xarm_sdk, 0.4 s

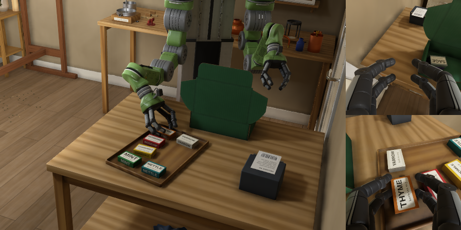R 654 -321 37, 62 45 -64, 59 -81 0, 44, tips 18 -30 147, 18 31 147, -18 31 147, -18 -31 147. L 540 140 162, 75 -13 -65, -17 -98 0, 31, tips 18 23 147, 18 -24 147, -18 -24 147, -18 24 147. Base. Camera 1992 -539 808, -87 16 -46, 15 99 5
right.set_servo_cartesian([653.9, -320.8, 37.1, -179.7, -49.9, 35.9])
right.set_gripper_position(299)
right.move_thumb(18.4, -29.8, 146.9)
right.move_index(18.4, 30.6, 146.5)
right.move_middle(-18.4, 30.6, 146.6)
right.move_ring(-18.4, -30.9, 146.6)
left.set_servo_cartesian([540.1, 140.0, 162.0, 179.9, -49.8, -9.9])
left.set_gripper_position(209)
left.move_thumb(18.4, 23.5, 146.8)
left.move_index(18.4, -23.6, 146.5)
left.move_middle(-18.4, -23.6, 146.5)
left.move_ring(-18.4, 23.6, 146.6)
base.move(0.0, 0.0, 0.0)

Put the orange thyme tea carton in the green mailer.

right.set_servo_cartesian([654.0, -321.3, 47.1, -179.7, -49.9, 35.9])
right.set_gripper_position(155)
right.move_thumb(18.4, -20.3, 144.4)
right.move_index(18.4, 17.7, 143.4)
right.move_middle(-18.4, 16.9, 143.5)
right.move_ring(-18.4, -17.3, 143.6)
left.set_servo_cartesian([540.0, 140.0, 162.1, 179.9, -49.8, -9.9])
left.set_gripper_position(211)
left.move_thumb(18.4, 23.7, 146.8)
left.move_index(18.4, -24.4, 146.3)
left.move_middle(-18.4, -24.4, 146.3)
left.move_ring(-18.4, 24.4, 146.3)
base.move(-0.1, 0.1, 0.0)
